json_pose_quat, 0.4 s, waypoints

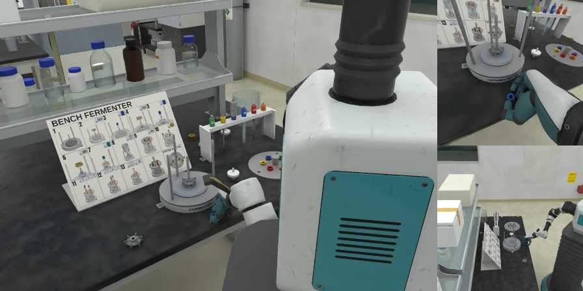R 271 -464 9, 48 4 -87, 9 -100 0, 14, tips 18 27 106, 17 68 108, 6 44 74, -10 40 66, -21 39 59. Base. Camera 65 394 710, 18 -87 -46, -98 -18 -4
{"arm": {"position": [0.271, -0.464, 0.009], "rotation": [0.010, -0.967, -0.044, -0.251], "gripper": 0.014, "thumb": [0.018, 0.027, 0.106], "index": [0.017, 0.068, 0.108], "middle": [0.006, 0.044, 0.074], "ring": [-0.010, 0.040, 0.066], "little": [-0.021, 0.039, 0.059]}, "base": [0.000, 0.000, 0.000]}

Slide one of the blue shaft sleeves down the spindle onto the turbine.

{"arm": {"position": [0.271, -0.464, 0.005], "rotation": [0.010, -0.967, -0.043, -0.250], "gripper": 0.015, "thumb": [0.017, 0.026, 0.107]}, "base": [-0.001, -0.001, 0.000]}
